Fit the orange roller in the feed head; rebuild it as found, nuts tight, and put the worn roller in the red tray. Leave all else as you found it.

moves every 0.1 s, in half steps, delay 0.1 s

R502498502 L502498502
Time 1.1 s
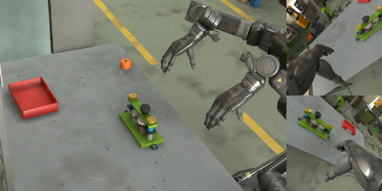C535 R548741644500600500406500467096t515488623i521606624m504606625r487607622l472604602e571719727 L576728548500600500594500533096t515512623i521394624m504394625r487393622l472396602e655720517

R502492502 L502492502
R504478502e504486500 L504478502e491498507
R504460502498500502500e510470499 L506460503498500502500e489490511
R506446501e514456499 L506446503e489478515
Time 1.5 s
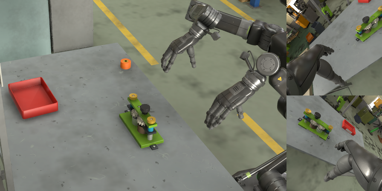C535 R548738644500600500406500467096t515488623i521606624m504606625r487607622l472604602e571718727 L576725548500600500594500533096t515512623i521394624m504394625r487393622l472396602e654719517

R504440504e514450497 L504440504e489470517
R502440502e514448497 L500440502e489464517
R500448500e514450499 L500446500e493464515
R500458500e512454499 L500456500e497466512
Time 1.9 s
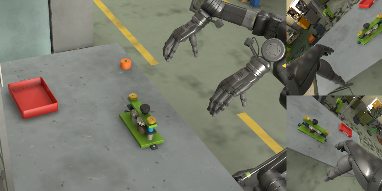C535 R548726644499600499406499467096t515488623i521606624m504606625r487607622l472604602e574708727 L577713548499600500594501533096t515512623i521394624m504394625r487393622l472396602e652713520

R500460502e510458501 L500460502e499470510
R500466502e510464499 L500466502e499474510
R500460502e510460499 L500460500e497472512
R500458500500500500500e510454499 L500456500500500500500e495470512
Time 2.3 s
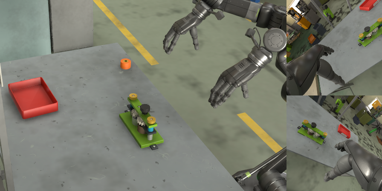C535 R548718644500600499406499467096t515488623i521606624m504606625r487607622l472604602e576699727 L576706548499600500594501533096t515512623i521394624m504394625r487393622l472396602e652707523

R500462500e508458499 L500464502e493476513
R500478500e506470499 L500480500e495488510
L498492500500500498500e495500508
R500500502 Le493502507
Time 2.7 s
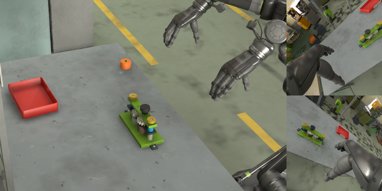C535 R548712644500600500406500467096t515488623i521606624m504606625r487607622l472604602e578691727 L576700548500600500594500533096t515512623i521394624m504394625r487393622l472396602e651702525

L502498502500500500500
R502496502500500500500
hold
hold
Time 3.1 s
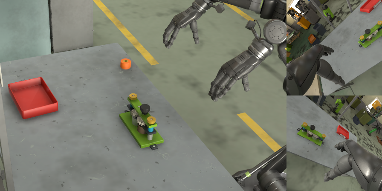C535 R547712644500600500406500467096t515488623i521606624m504606625r487607622l472604602e578690727 L576700548500600500594500533096t515512623i521394624m504394625r487393622l472396602e650703526

hold
Li501500500r500513502l500503502
Li502500500m501500500r500546492l502524507
Li502500500m502500500r502561468l506556494
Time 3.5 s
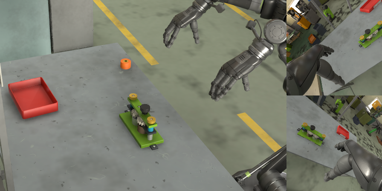C535 R547712644500600500406500467096t515488623i521606624m504606625r487607622l472604602e578690727 L576700548500600500594500533096t515512623i522395624m504394625r487402623l472398604e650702526

Lr503548450l507560465
Lr502520456l504536454
Ll501508468
Ll500499486
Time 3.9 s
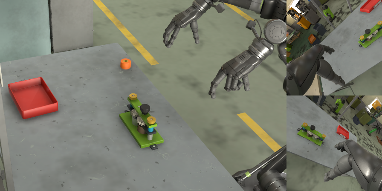C535 R548712644500600500406500467096t515488623i521606624m504606625r487607622l472604602e578690727 L576700548500600500594500533096t515512623i523394624m506394625r490461571l478462568e650702526

Lr500499497
Ll501500498
Ri501500500r500487501l500497502 Ll501500499
Ri502500500m501500500r500460494l502476507
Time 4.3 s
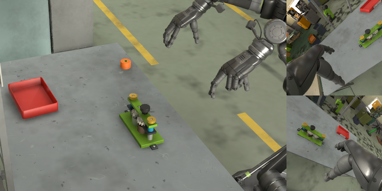C535 R548712644500600500406500467096t515488623i521606624m504606625r487606622l472604602e578690727 L576700548500600500594500533096t515512623i523394624m506394625r490460567l479461561e650702526

Ri502500500m502500500r502440468l506444494
Rm502500500r503451451l507440465
Rr503477455l504464454
Rl501492468
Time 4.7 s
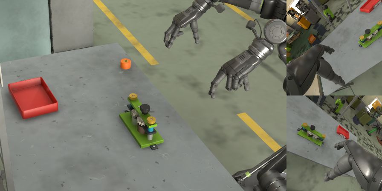C535 R548712644500600500406500467096t515488623i523606624m506606625r490541582l479540583e578690727 L576700548500600500594500533096t515512623i523394624m506394625r490460566l479461560e650702526

Rl500501486
Rr500500497
Rl501500497
R506502497498500496500
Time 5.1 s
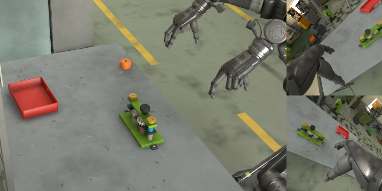C535 R548712644500600500406500467096t515488623i523606624m506606625r490540567l478539561e578690727 L576700548500600500594500533096t515512623i523394624m506394625r490460566l479461560e650702526

R513508493493498491500
R521512488487496487500
R529514484482496481500e503510514
R538518479478498476500e503514512
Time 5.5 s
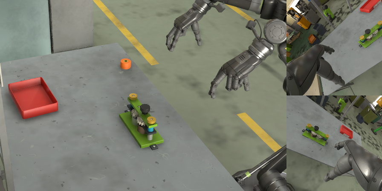C535 R551714642507600493406504465096t515488623i523606624m506606625r490540566l479539560e578692727 L576700548500600500594500533096t515512623i523394624m506394625r490460566l479461560e650702526

R546518474471498468500e506516520
R554516469467498463500e506522520
R562510469464500457500e506524522
R570502468460502449500e508530523
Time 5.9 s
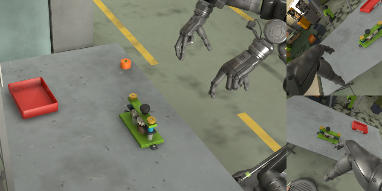C535 R561718635529592474409518462096t515488623i523606624m506606625r490540566l479539560e579695731 L576700548500600500594500533096t515512623i523394624m506394625r490460566l479461560e650702526

R574490468457506441500e510528527
R574476470454510434500e515526533
R570464474452514428500e517530535 L502498502
R563448481451518420500e519532535
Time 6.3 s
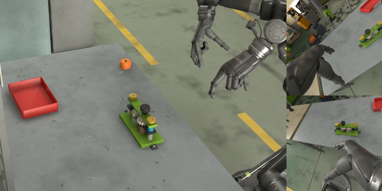C535 R577714627560560447420542457096t515488623i523606624m506606625r490540566l479539560e581700736 L576700548500600500594500533096t515512623i523394624m506394625r490460566l479461560e650702526

R551436486452522412500e521532536
R532422493454524406500e523528536
R510412499455528397500e523524534
R486404503459532391500e521520530
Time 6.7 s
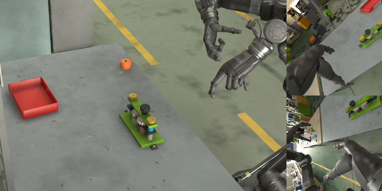C535 R586698623567496426448568449096t515488623i523606624m506606625r490540566l479539560e586706744 L576700548500600500594500533096t515512623i523394624m506394625r490460566l479461560e650702526

R462402505460532385500e516512523
R441404509461532377500e511504515
R421414513465530369500e507500509
R409432516466526364500e502496504
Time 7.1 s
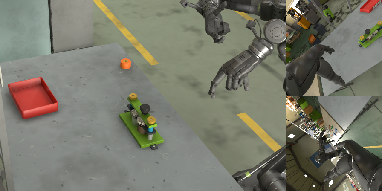C535 R574676624517435426497575434096t515488623i523606624m506606625r490540566l479539560e589709749 L576700548500600500594500533096t515512623i523394624m506394625r490460566l479461560e650702526

R403458520466524362500
R402488524466524362500
R406516528468524362500
R418542531469524366500
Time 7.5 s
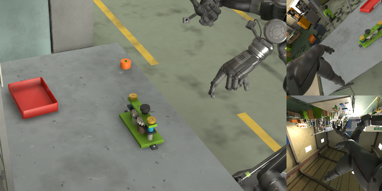C535 R551670630440441446541534416096t515488623i523606624m506606625r490540566l479539560e589707749 L576700548500600500594500533096t515512623i523394624m506394625r490460566l479461560e650702526

R434564532471524370500
R453582532471526372500
R473590532476530378500e498494498
R493596533478532383500e500488502
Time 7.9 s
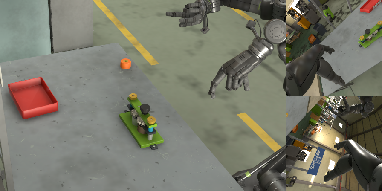C535 R538684636406498465535483408096t515488623i523606624m506606625r490540566l479539560e589706749 L576700548500600500594500533096t515512623i523394624m506394625r490460566l479461560e650702526

R509594533483534393500e500486504
R523590534486534401500e500492500
R537584533490536409500e498496500
R545574532495534418500e498496496
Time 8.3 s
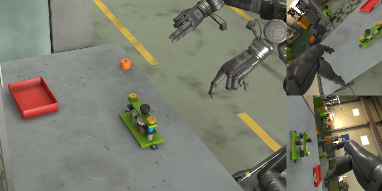C535 R540709644430569482482459410096t515488623i523606624m506606625r490540566l479539560e590704750 L576700548500600500594500533096t515512623i523394624m506394625r490460566l479461560e650702526

R551564532498532428500e500492498
R551554530501532436500e500490502
R551544530503530444500
R548534526506526451500
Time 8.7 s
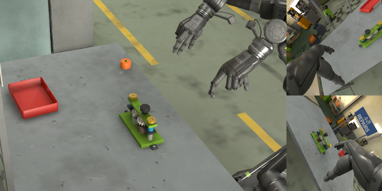C535 R551723651469595493445476420096t515488623i523606624m506606625r490540566l479539560e590703750 L576700548500600500594500533096t515512623i523394624m506394625r490460566l479461560e650702526

R542526523507522461500
R536518519505516469500
R527514516504512478500
R519508510503508484500
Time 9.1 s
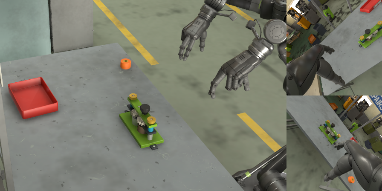C535 R560729656495600499431495428096t515488623i523606624m506606625r490540566l479539560e590702750 L576700548500600500594500533096t515512623i523394624m506394625r490460566l479461560e650702526

R512504505503506492500
hold
R502498502500500500500
hold
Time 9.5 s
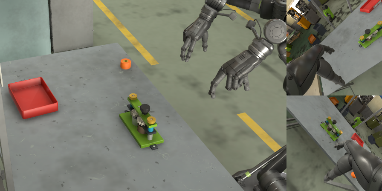C535 R563730657500600500428500431096t515488623i523606624m506606625r490540566l479539560e589702750 L576700548500600500594500533096t515512623i523394624m506394625r490460566l479461560e650702526

hold
R502498500
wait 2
R504496500
hold
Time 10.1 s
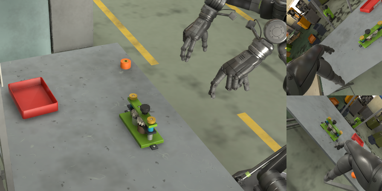C535 R562730657500600500428500431096t515488623i523606624m506606625r490540566l479539560e590702750 L576700548500600500594500533096t515512623i523394624m506394625r490460566l479461560e650702526

hold
hold
B501500500
B507498502
B517496504
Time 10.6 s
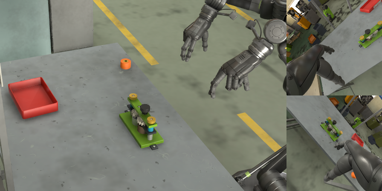C535 R562730657500600500428500430096t515488623i523606624m506606625r490540566l479539560e589702750 L576700548500600500594500533096t515512623i523394624m506394625r490460566l479461560e650702526

B528493507
B537491509
B545489511
B552487512
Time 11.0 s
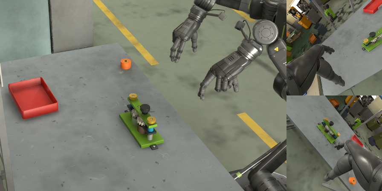C535 R549730653500600500430500429096t515488623i523606624m506606625r490540566l479539560e576702747 L565700544500600500594500535096t515512623i523394624m506394625r490460566l479461560e641702524

B556486513
B558486514
B558487514
B557487514
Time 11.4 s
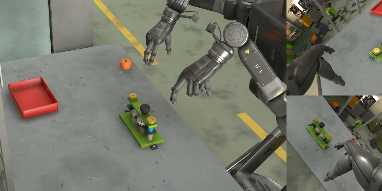C535 R523730645500600500433500426096t515488623i523606624m506606625r490540566l479539560e548702740 L543700537500600500592500539096t515512623i523394624m506394625r490460566l479461560e622702520

B553487513
B547488512
B540490510
B531493507
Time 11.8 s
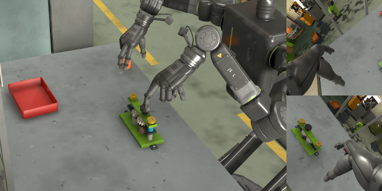C535 R500730636500600500436500423096t515488623i523606624m506606625r490540566l479539560e521702732 L524700529500600500590500543096t515512623i523394624m506394625r490460566l479461560e603702515

B521495505
B511497503
hold
hold
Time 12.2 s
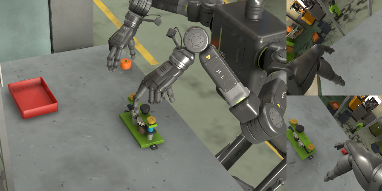C535 R492730633500600500437500423096t515488623i523606624m506606625r490540566l479539560e509702729 L518700527500600500590500544096t515512623i523394624m506394625r490460566l479461560e595702513

hold
hold
hold
hold
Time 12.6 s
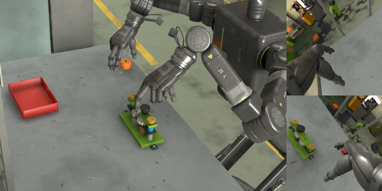C535 R493730633500600500437500423096t515488623i523606624m506606625r490540566l479539560e509702729 L519700527500600500590500544096t515512623i523394624m506394625r490460566l479461560e595702513

hold
hold
hold
hold
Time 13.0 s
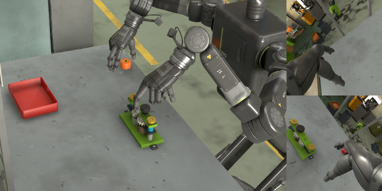C535 R493730633500600500437500423096t515488623i523606624m506606625r490540566l479539560e509702729 L519700527500600500590500544096t515512623i523394624m506394625r490460566l479461560e595702513

R502500500500498500500i500498501 L500500504i501502501
R506510496500492500500t500506501i500491501m500494500 L500514524500504500500t500494501i500509501m500506500e506496497
R509522489500484500500t500511501i500486501m500488500 L498532548500510500500t500489501i500514501m500512500e512502495
R513532485500474500500t500512501i501488500m500488500 L496548573500514500500t500488501i500512500m500512500
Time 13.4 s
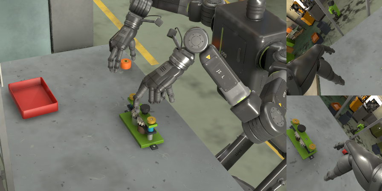C535 R493731632500600500438500421096t515489623i523602625m506605625r490540566l479539560e509702729 L518701528500600500590500543096t515511623i524398625m506395625r490460566l479461560e595702513

R515538483500470500500t500513500i501490500m500488500 L493558587500518500500t500487500i500510500m500512500
R513534485500474500500t500512500i500489500m500488500 L492564597500520500500t500488500i500511500m500512500
R509524489498480500500t500513500i500489500m500488500 L494564595500520500500t500487500i500511500m500512500
R505512494t500507500i500498500m500497500 L494564595502520500500t500493500i500501500m500503500l500500499
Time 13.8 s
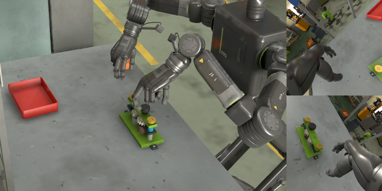C535 R495738629500600500454500411066t515506624i524586626m506588625r490540566l479539560e509706728 L517713545500600499595500532066t515494624i523414626m506412625r490460566l479461560e593707514

R504502498500496502500t502528496i499488499m500488498r500501498l500501498 L494564597502520500500t502472496i499511499m500512498r500500498l500500498
Rt500502500i500498500m500496500r500501500l500501500 L494564597500520500500t500498500i500502500m500504500r501500500l500500499
R502498500500500500500t501513498i499490499m500490499r500500499l500500499 L494564597500520500500t501486498i500510499m500510499r500500499
Rt499489501i500504500m500502501r500500501l500500501 L494566597502520502500t499511501i501497500m500498501r500500501l500500501
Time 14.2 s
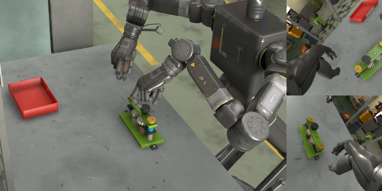C535 R496740628499600500458500409038t516523624i523575625m506577625r490541566l479540559e509707727 L515728567500600499599500516038t516477624i523424625m506423625r490460566l479461559e587715518

R502498502 L494564593502518502500t499508501
Rt499491501i501505500l500500501 L495564587500518500500e471534533
L496562573500514500500e476530530
L498558544500510500500
